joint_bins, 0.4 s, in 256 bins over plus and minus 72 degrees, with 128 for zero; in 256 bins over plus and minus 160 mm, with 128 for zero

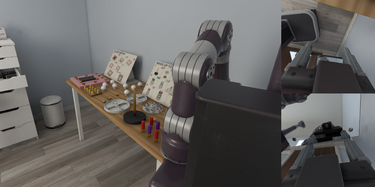R joints -19 6 30 120 10 22 -65, 329 -83 121, 2 8 -100, 96 -27 0, 80. L joints -6 5 43 98 8 36 74, 392 136 124, -2 -8 -100, 96 -27 0, 80. Torso joints 627. Base. Camera -399 55 600, 78 49 -40, 54 -84 1

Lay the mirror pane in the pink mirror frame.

128 128 128 128 128 128 128 217 128 128 128 128 128 128 128 217 128 122 129 128
